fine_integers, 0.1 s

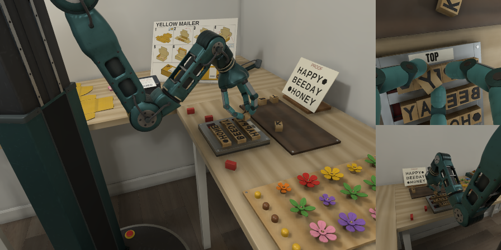R 454 179 922, 39 -19 -90, -18 -97 13, 27, tips 0 -24 152, 16 9 150, -20 11 152. Base. Camera 434 -594 1317, -19 85 -49, 98 17 -9
45360,17928,92178,29029,-2271,6127,2673,0,-2400,15243,1561,901,15050,-1989,1148,15239,0,0,0

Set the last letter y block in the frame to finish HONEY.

40158,17172,92158,28452,-5218,5943,1173,0,-2045,15060,1617,922,15034,-1553,843,14979,-8,0,5
